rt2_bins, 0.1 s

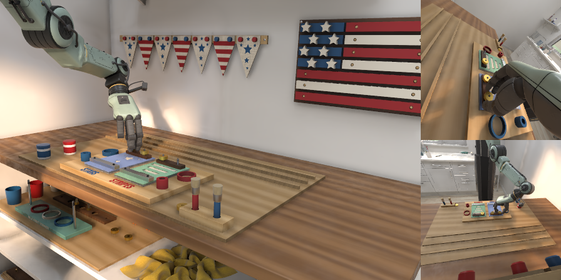R 506 327 66, 1 -3 -100, -5 -100 3, 29, tips 19 32 149, 31 80 150, 8 81 150, -13 51 72. Base. Camera 192 -825 380, 45 86 -24, 89 -45 2

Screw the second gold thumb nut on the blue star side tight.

0 128 128 127 129 128 144 192 128 128 128 128 128 128 128 128 128 128 127 129 128 128 128
